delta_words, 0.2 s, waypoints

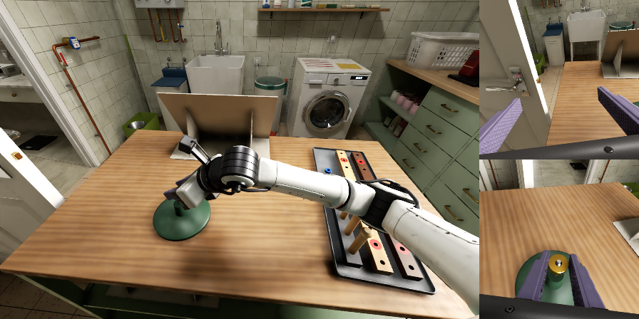R -172 383 344, -67 64 38, 49 -1 87, 33. L -492 171 159, -11 42 90, 99 0 13, 128. Base. Camera 502, 0 63 78, 100 0 0

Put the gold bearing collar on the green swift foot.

R down 19 close 33 L right 0 tipaway 0
